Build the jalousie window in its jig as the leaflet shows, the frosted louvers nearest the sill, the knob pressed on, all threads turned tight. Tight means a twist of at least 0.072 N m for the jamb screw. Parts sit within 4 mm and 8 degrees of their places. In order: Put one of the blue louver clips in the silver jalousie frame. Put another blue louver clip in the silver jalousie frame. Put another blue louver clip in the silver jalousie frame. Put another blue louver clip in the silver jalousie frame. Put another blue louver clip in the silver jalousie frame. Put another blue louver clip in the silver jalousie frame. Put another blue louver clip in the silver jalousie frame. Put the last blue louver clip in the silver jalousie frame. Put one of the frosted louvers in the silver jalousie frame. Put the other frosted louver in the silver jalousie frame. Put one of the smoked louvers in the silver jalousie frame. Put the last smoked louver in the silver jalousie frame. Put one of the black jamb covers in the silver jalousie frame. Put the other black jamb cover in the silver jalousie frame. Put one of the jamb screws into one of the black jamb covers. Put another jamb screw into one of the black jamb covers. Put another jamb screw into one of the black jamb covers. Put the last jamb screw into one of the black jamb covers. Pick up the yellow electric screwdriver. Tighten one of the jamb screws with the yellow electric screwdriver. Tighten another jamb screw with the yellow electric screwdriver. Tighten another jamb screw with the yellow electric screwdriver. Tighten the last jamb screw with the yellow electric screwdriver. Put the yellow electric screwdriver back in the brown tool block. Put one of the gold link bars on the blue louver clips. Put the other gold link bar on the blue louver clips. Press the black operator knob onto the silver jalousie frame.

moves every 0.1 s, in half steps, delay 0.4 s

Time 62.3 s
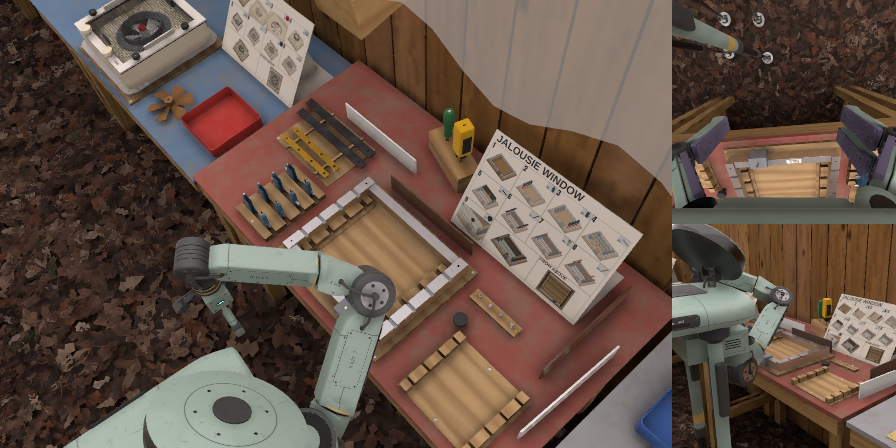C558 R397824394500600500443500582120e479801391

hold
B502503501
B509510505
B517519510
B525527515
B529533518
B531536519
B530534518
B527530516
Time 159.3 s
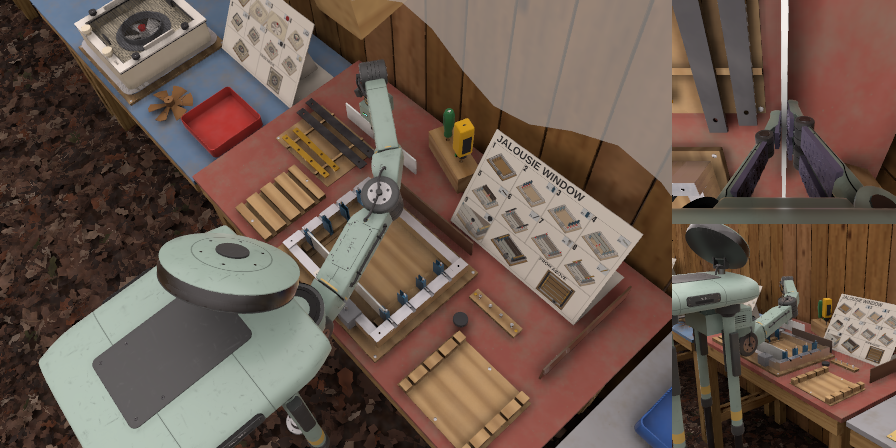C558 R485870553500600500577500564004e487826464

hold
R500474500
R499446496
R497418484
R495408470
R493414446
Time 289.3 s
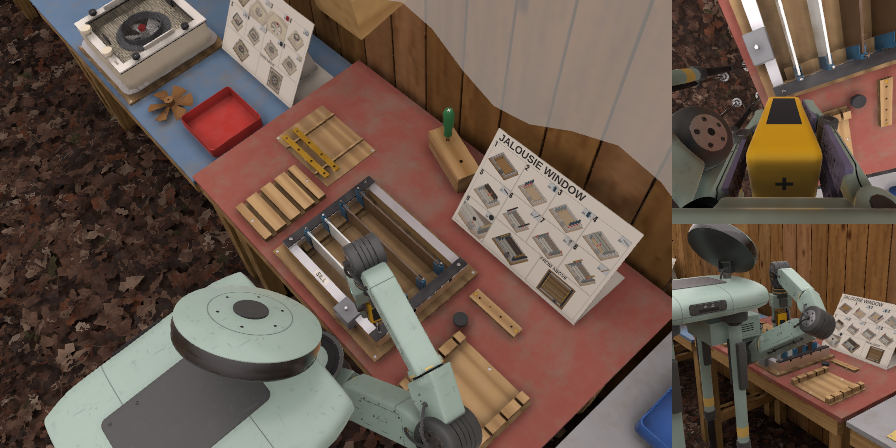C558 R480831396501600500593499536041e514802318

R500510500
hold
hold
R500510498
hold
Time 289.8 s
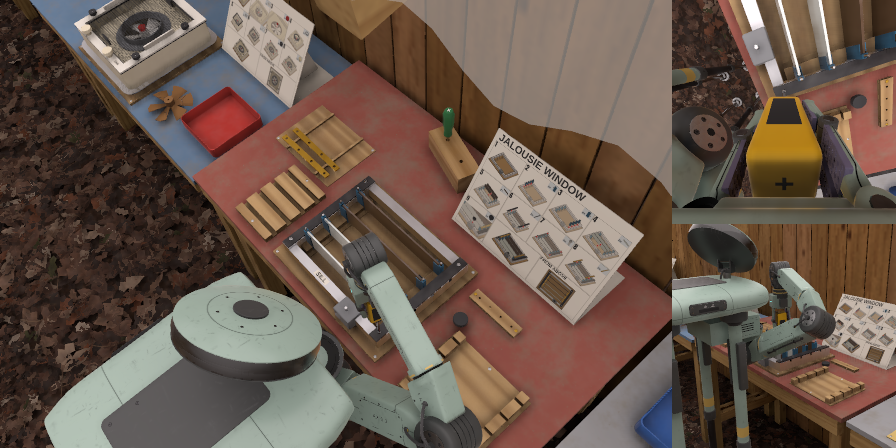C558 R480831396501600500593499536041e514802318

R500510500
R500510500
hold
hold
hold
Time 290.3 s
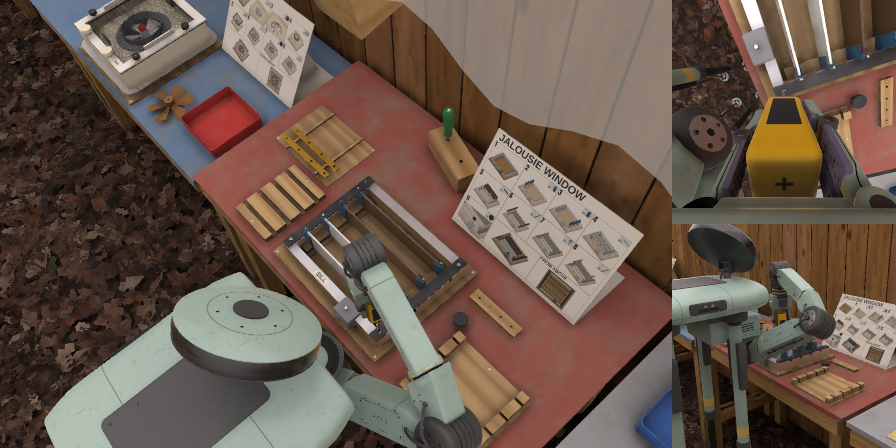C558 R480831396501600501593499536041e514803318

hold
hold
hold
hold
hold
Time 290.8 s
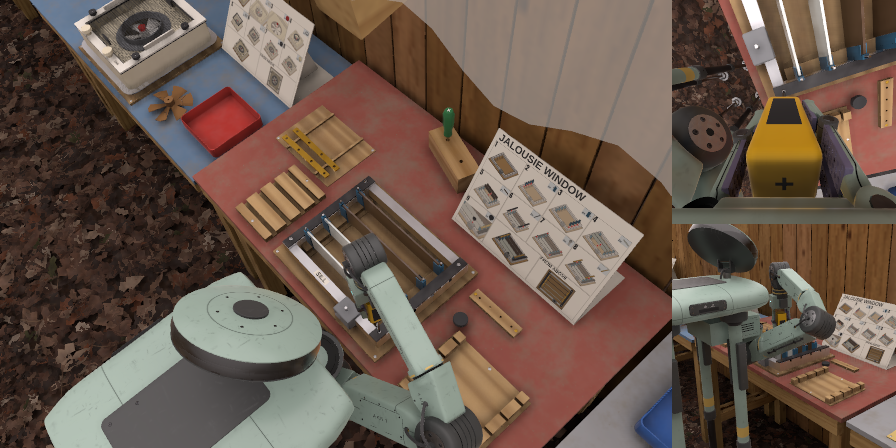C558 R480831396501600500593499537041e514803318

hold
hold
hold
hold
hold
R502508500498500500500
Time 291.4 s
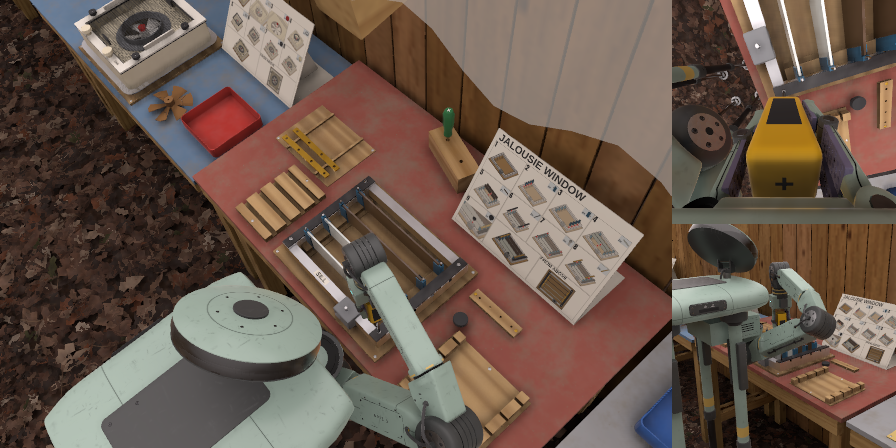C558 R480831396501600500593499538041e514803319

R500502500498496500500
R498484502
R491464510
R469460535e514468561
R446476564e514452585
R436490579500502500500e508446600
R434494580e515462615
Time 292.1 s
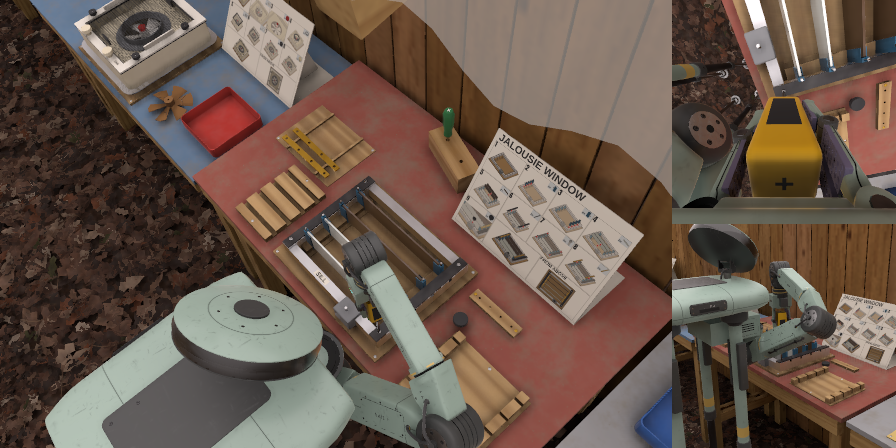C558 R480828397500600500592500539041e514801321

R434496580e519480631
R434498580e517492639
R432498582502502502500e510500648
R432498582e498506646
R432500580e484508638
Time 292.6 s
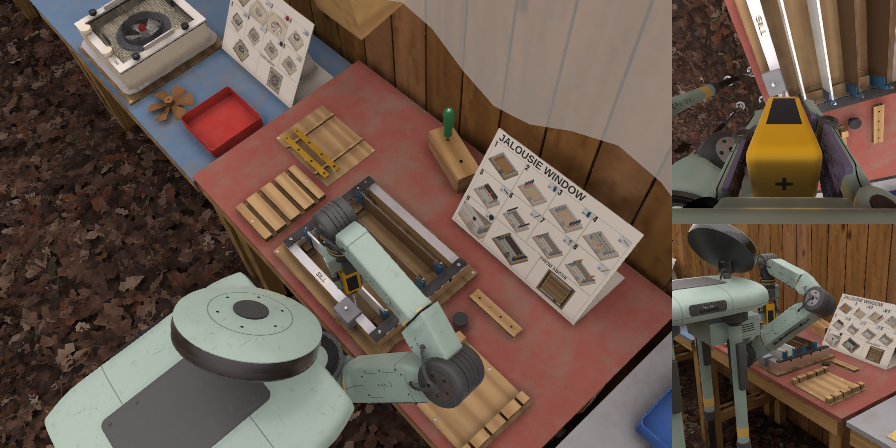C558 R464824416501600499592499538041e518790349

R434500580e472508628
R434498580502502502500e463508618
R434498582e455510611
R436500579e452526613
R436502579e448538616
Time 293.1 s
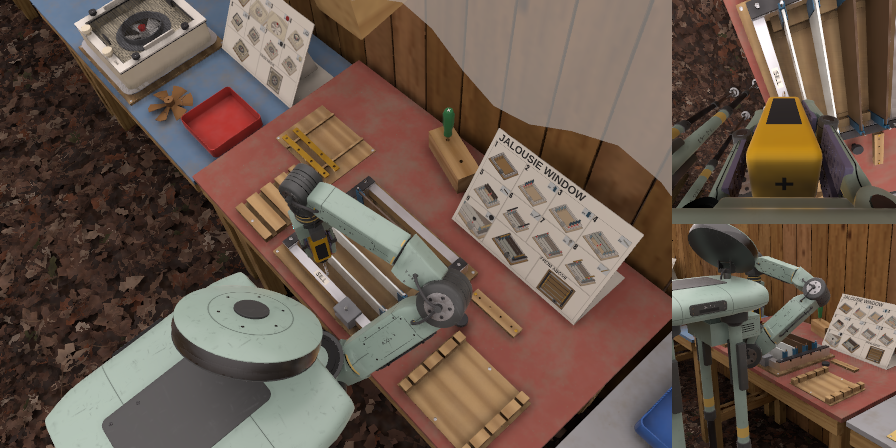C558 R447824435501600499593500538041e517790381

R441506572502502500500e446526590
R449508561e449508559
R463510545
R478512528
R492510513
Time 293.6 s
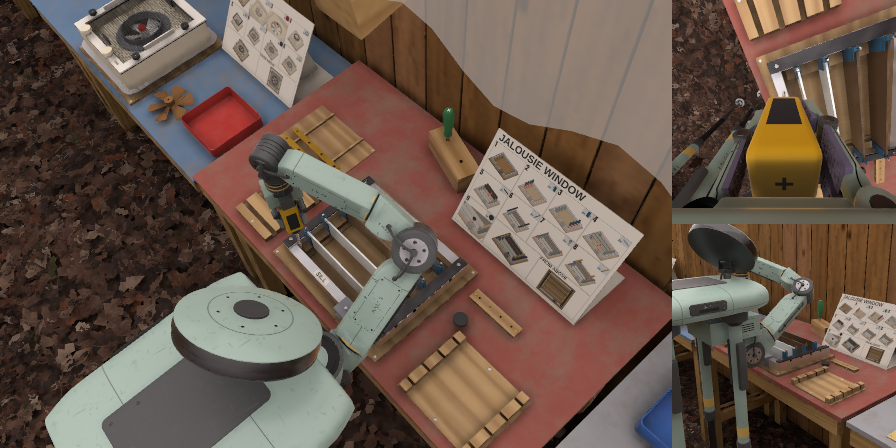C558 R428825458500600499593500536041e501796416

hold
R500498500
hold
R500498500
R500504500
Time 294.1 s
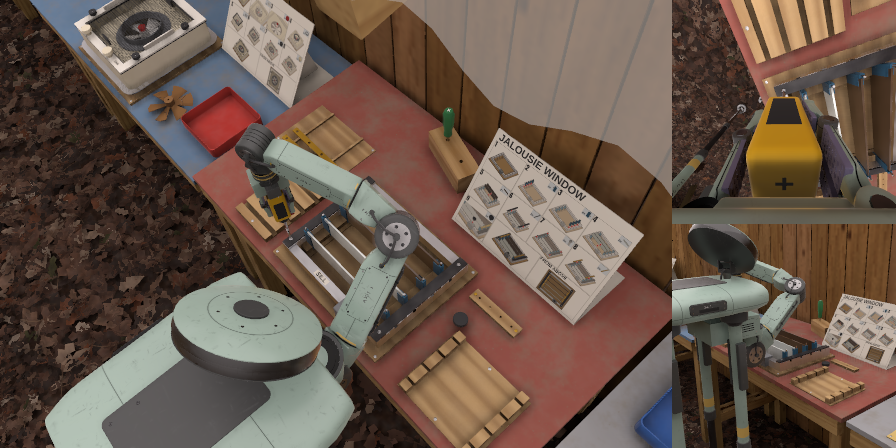C558 R422828465501600500593499536041e495796422

R500510500
R500512500
R500512500
R500512500
R500512500
R500512500
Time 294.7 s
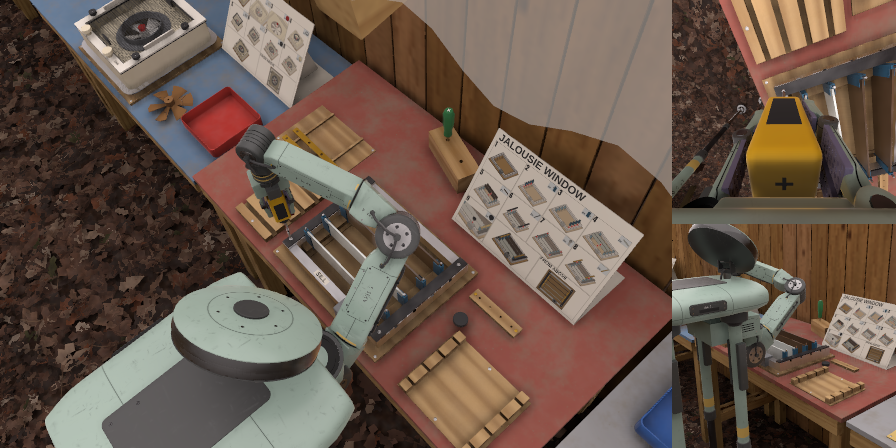C558 R422829465500600500593500536041e496797422

R500512502
hold
hold
hold
hold
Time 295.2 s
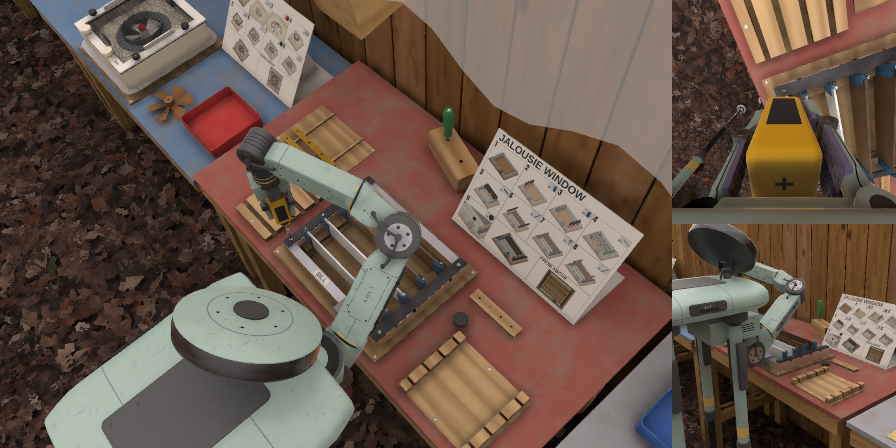C558 R422830465501600500593499536041e496798422

hold
hold
hold
R500512502
hold
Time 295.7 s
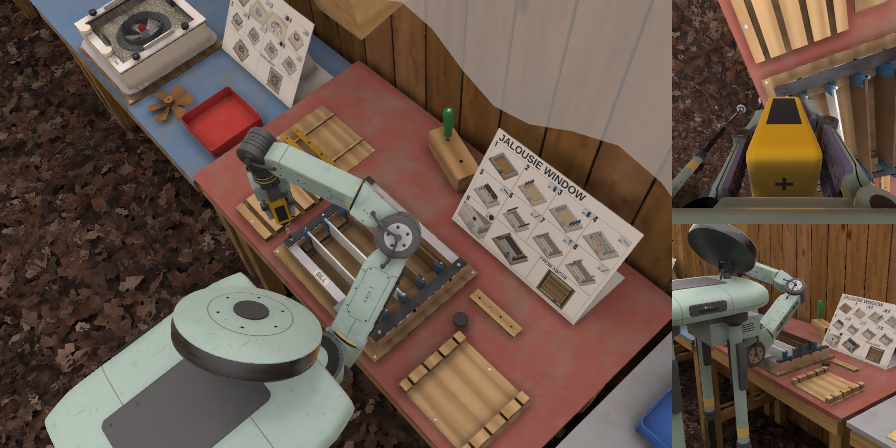C558 R422830465501600500593500536041e496798422

hold
hold
hold
R500512502
hold
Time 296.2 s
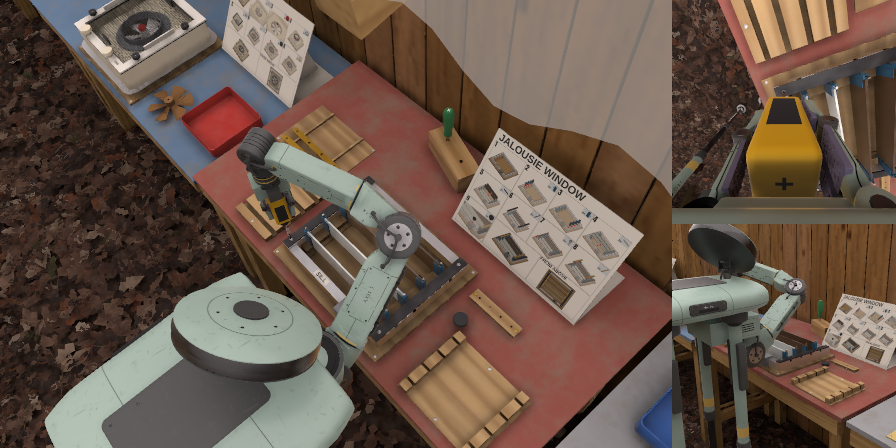C558 R422831465501600500593500536041e496798422

hold
hold
R500512502
hold
hold
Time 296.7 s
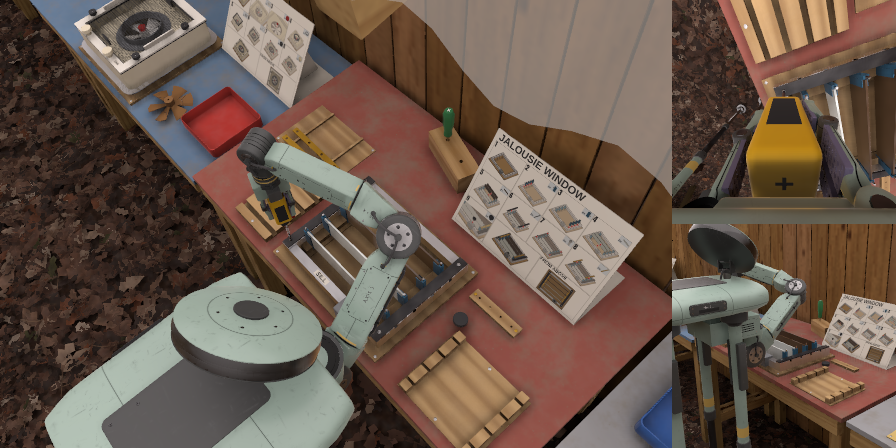C558 R422831465501600500593500536041e496798422

hold
R500512502
hold
hold
R500512502
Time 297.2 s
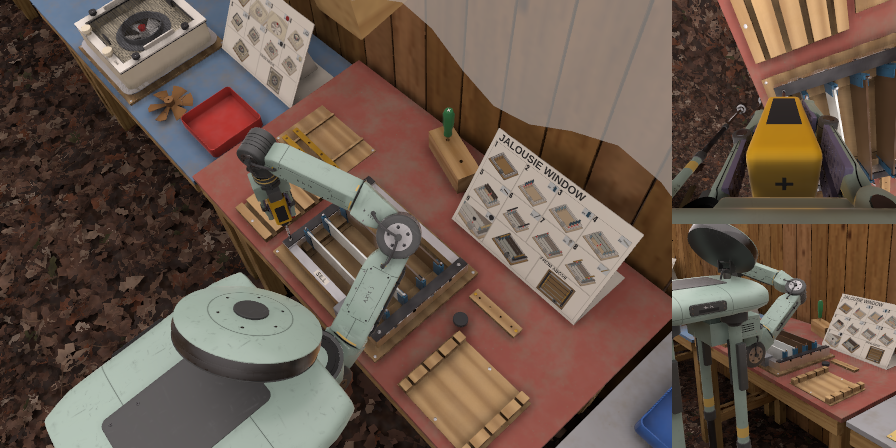C558 R422831465501600500593500536041e496798422

hold
hold
hold
R500512502
hold
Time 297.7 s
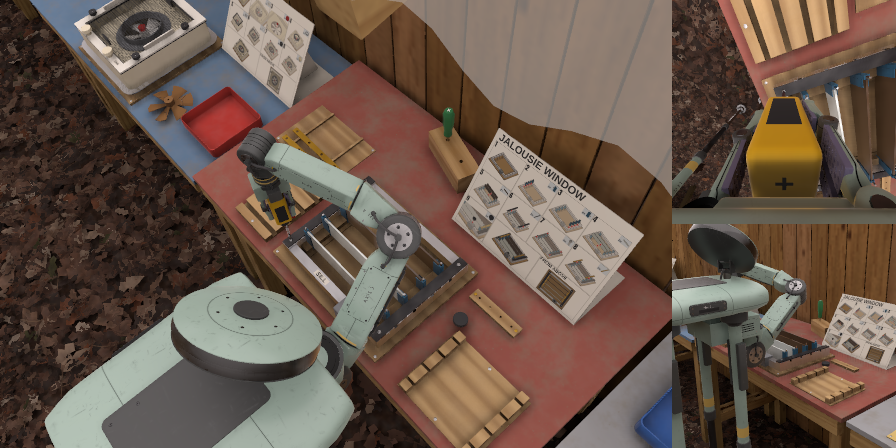C558 R422831465501600500593500536041e496798422

hold
hold
hold
hold
hold
